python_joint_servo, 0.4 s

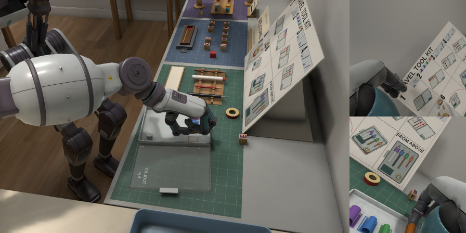R joints 119 50 -102 120 40 -46 61, 711 -60 26, 14 10 -99, 85 50 17, 9, tips 24 36 133, 26 78 135, 9 54 86. L joints 87 73 -12 125 80 -104 38, 570 407 368, 0 0 -100, -100 0 0, 119, tips 21 14 152, 30 -130 154, 6 -130 154. Torso joints 349. Camera 1068 -567 643, -48 57 -66, 78 62 -3
right.servo_j([2.079, 0.870, -1.787, 2.091, 0.704, -0.809, 1.059])
right.gripper.move(0.009)
right.move_thumb(0.024, 0.036, 0.133)
right.move_index(0.026, 0.078, 0.135)
right.move_middle(0.009, 0.054, 0.086)
left.servo_j([1.513, 1.274, -0.205, 2.185, 1.392, -1.813, 0.667])
left.gripper.move(0.119)
left.move_thumb(0.021, 0.014, 0.152)
left.move_index(0.030, -0.130, 0.154)
left.move_middle(0.006, -0.130, 0.154)
torso.move(0.349)

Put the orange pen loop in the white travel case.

right.servo_j([2.055, 0.868, -1.791, 2.079, 0.686, -0.782, 1.042])
right.gripper.move(0.007)
right.move_thumb(0.024, 0.038, 0.133)
right.move_index(0.026, 0.076, 0.134)
left.servo_j([1.512, 1.275, -0.204, 2.186, 1.393, -1.813, 0.667])
